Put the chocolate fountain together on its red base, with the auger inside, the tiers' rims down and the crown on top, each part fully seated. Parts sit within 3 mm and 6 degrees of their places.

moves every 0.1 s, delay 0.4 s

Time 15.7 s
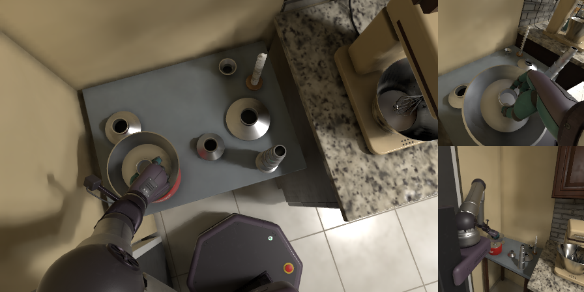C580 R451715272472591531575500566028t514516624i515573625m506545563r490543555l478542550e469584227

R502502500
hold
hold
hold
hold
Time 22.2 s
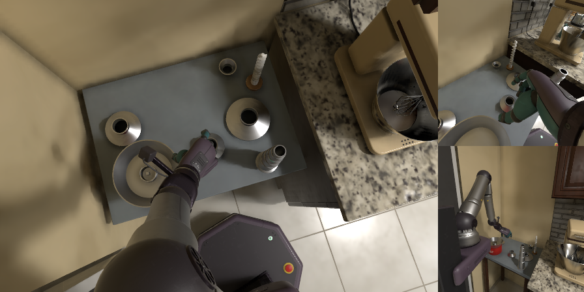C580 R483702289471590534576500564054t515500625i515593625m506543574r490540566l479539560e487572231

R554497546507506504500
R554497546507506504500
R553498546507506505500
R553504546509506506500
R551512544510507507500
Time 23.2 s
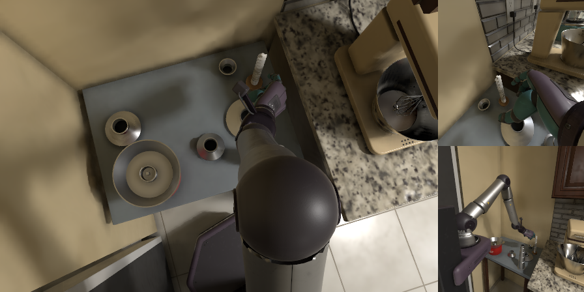C580 R525700327468577554586500552054t515500625i515593625m506543574r490540566l479539560e517581250

hold
R500503499501500500500
hold
hold
R500499499
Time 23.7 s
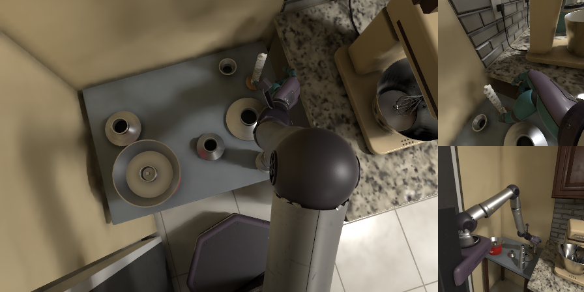C580 R535712337467570564589501545054t515500625i515593625m506543574r490540566l479539560e526595260

hold
hold
R500499498
R499499498
hold
hold
R500499499
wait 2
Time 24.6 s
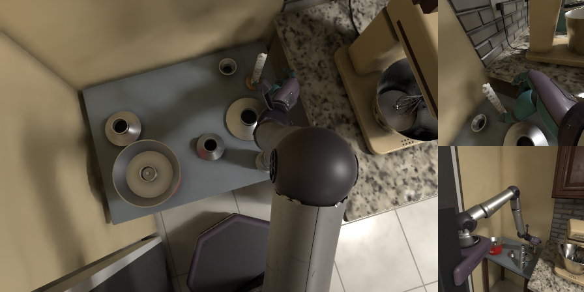C580 R535713336467569564589500545054t515500625i515593625m506543574r490540566l479539560e527596260

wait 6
Rt500498500i502503500m499501510
Rt500494500i505508500m499512532
Rt500490499i506511499m499540547
Rt501490499i507509499m501553540
Rm501546519
Rm501529503
Rt500499500m500514499
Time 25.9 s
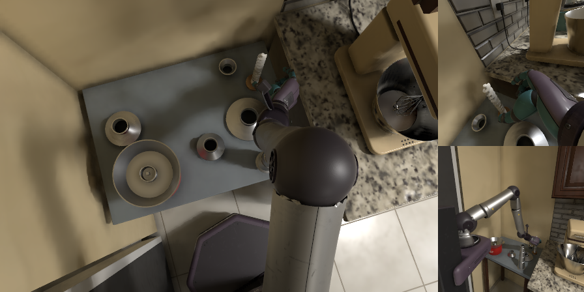C580 R535713336467569564589500545055t515499625i516595625m506543580r490540566l479539560e527596260

hold
hold
R497505505t500510501i500489501m500488500
R494511512t500514501i500488501
R491517518t500514501i500487500m500488500
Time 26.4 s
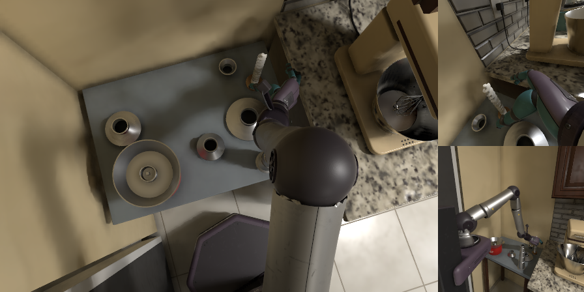C580 R535713336467569564589500545096t515488623i524606624m506604625r490540566l479539560e527596260

R490519520i500489500m500488500
R490520519i500488500m500488500
R490519518t500502498i500487500m500488500
R491517516t500509499i500495500m500495500
R493515514t500511500i500495500m500495500
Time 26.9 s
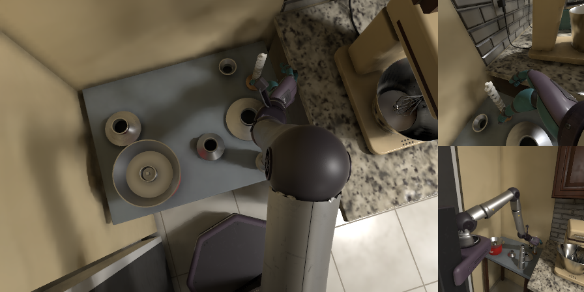C580 R534716340467569564589500545079t515500625i524593625m506594625r490540566l479539560e525600262

R496510509t500501500i500499500m500499500
Rt500505500i500494499m500495499r500500499l500500499
Rt500501500i500499500m500499500r500500501
Rt500509500i500497500m500497500r500500499
Rt500503500i500502501m501500501r500500501l500500501
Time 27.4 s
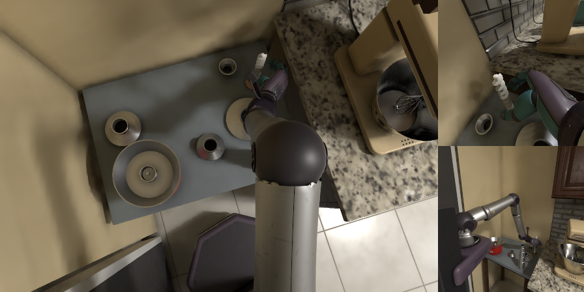C580 R530724347467569564589500545054t515511624i524580625m506581625r490540566l479539560e522609265

Rt500505500i500498500m500498500r500500499l500499500
Rt500504500i500495500m500495500r500500501
Rm500495500
Rt500504500i500495500m500495500
Rt499504500i500495500m500495500l500501500
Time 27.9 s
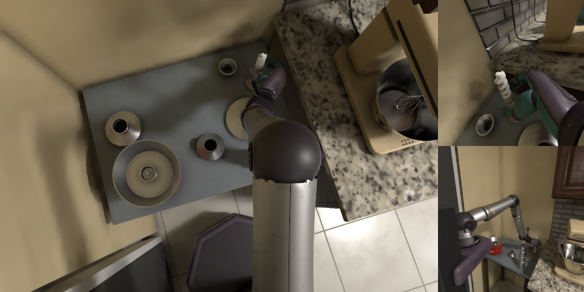C580 R530725349467569564589500545044t515517624i524576625m506577625r490540566l479539559e521611266

Rt499504500i500495500m500495500
Rt500504500i500495500m500495500
Rt500505500i500495500m500495500
Rt500505500i500495500m500495500
Rt500505500i500495500m500495500
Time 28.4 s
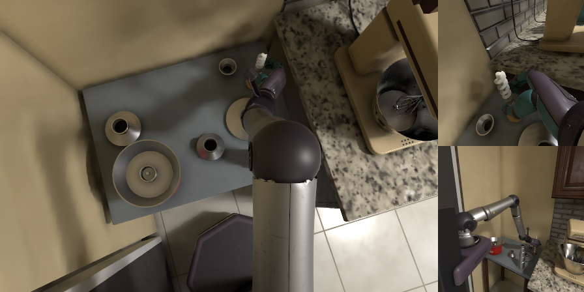C580 R529725349467569564589500545033t515522624i524570625m506570625r490540566l479539559e521611266

Rt500505500i500495500m500495500
R500494499t500502500i500499500m500499500
R500485499t501509497i499496498m500497498r500500498
R500474499t502517495i498493497m500494497r500500497l501500497
R500465499t502522493i498490497m500491496
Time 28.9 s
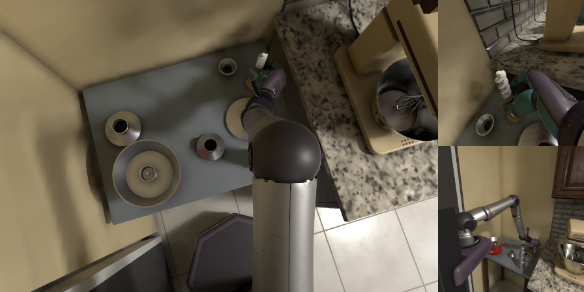C580 R529725349467569564589500545020t515527625i524563626m506563625r490540566l478539559e521611266

R500464498t502520494i498490497r500500497
R500468498i499489497m499490496r500500497l501500498
R500477498r500500497l500500498
Rr500500497l500500498
R500494499t502520493m500491496r500500497l500500498
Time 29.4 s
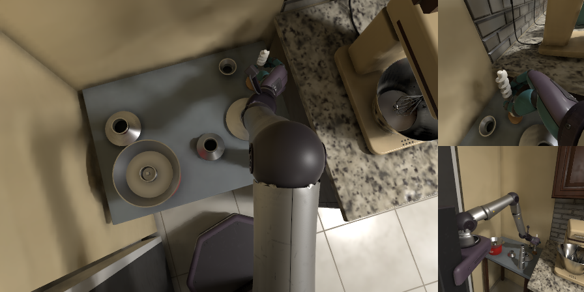C580 R530719349467569564589500545017t515529624i524562625m506562625r490540564l479539557e521605264

hold
Rr500501497l500501498
hold
R499498498
R492495491r499501499l500501499
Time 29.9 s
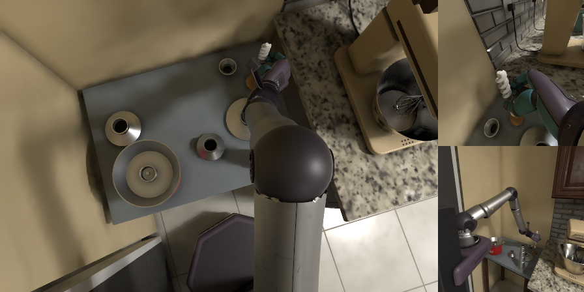C580 R529710348467569564589500545017t515529624i524561626m506561625r490540560l479540554e521598261

R482490483500501500500
R469484472
R459480463t502520494r500502499l500501499
R453478456
R450477453500501499500
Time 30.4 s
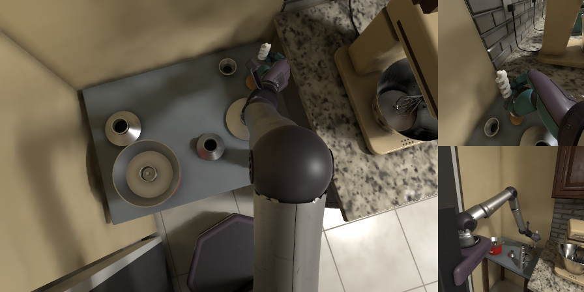C580 R528709347467569564589500545017t515529624i525561626m506561625r490541557l478541552e520597261

R449478452
R449479451
R450481450
R450483449
R450484449
